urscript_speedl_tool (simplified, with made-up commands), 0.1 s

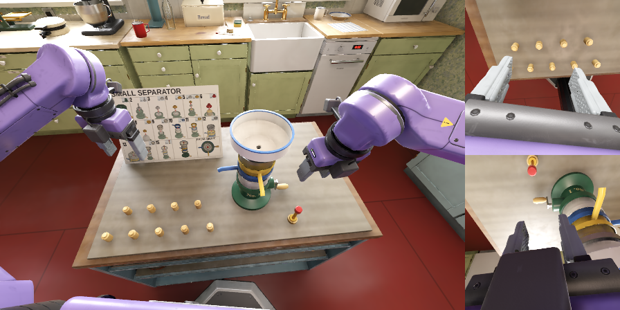R 190 355 248, -4 98 20, -98 0 -19, 45. L -277 358 316, 0 100 0, 99 0 -17, 80. Base. Camera 642, 0 76 65, 100 0 0

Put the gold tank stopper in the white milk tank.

right: speedl(in_tool([0.036, -0.032, 0.234, 0.03, 0.41, 0.16]), a=5)
right: rq_move(134)
left: speedl(in_tool([0.000, 0.000, 0.000, 0.00, 0.00, 0.00]), a=5)
left: rq_move(38)
set_base([0.000, 0.000, 0.00])
